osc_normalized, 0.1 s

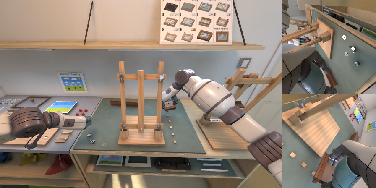R 872 -197 975, 36 -28 -89, 4 96 -29, 52, tips 21 21 153, 34 93 155, 9 93 154. L 695 329 1000, 84 19 -52, -9 97 22, 25, tips 21 -26 153, 22 -90 154, 9 -55 93. Base. Head 0 30. Camera 217 0 1444, 87 0 -50, 0 -100 0

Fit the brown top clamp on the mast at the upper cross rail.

[-0.070, -0.063, 0.057, -0.045, -0.084, 0.038, 0.38, 0.000, 0.000, 0.000, 0.000, 0.000, 0.000, 0.000, 0.000, 0.000, 0.000, 0.000, 0.000, 0.000, 0.000, 0.000, 0.58, 0.000, 0.000, 0.000, 0.000, 0.000, 0.000, 0.000, 0.000, 0.000, 0.000, 0.000, 0.000, 0.000, 0.000]
